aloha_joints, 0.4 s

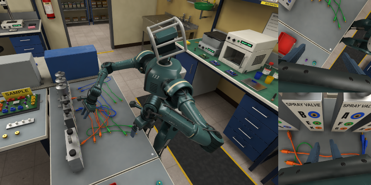R joints 75 26 -84 91 48 -75 53, 586 -85 93, 52 2 -85, 22 -97 11, 30. L joints 81 83 -50 122 114 -103 -24, 332 316 292, 9 -24 -97, -93 -36 1, 110. Torso joints 455. Base. Camera 573 781 940, -34 -71 -62, -91 41 3
[1.411, 1.442, -0.874, 2.132, 1.983, -1.797, -0.413, 1.00, 1.313, 0.462, -1.472, 1.585, 0.843, -1.306, 0.929, 0.27, 0.455, 0.000, 0.000, 0.000]

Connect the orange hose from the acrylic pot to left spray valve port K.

[1.406, 1.446, -0.876, 2.136, 1.980, -1.789, -0.417, 1.00, 1.326, 0.134, -1.497, 1.282, 0.831, -1.293, 0.870, 0.27, 0.457, 0.000, 0.000, 0.000]
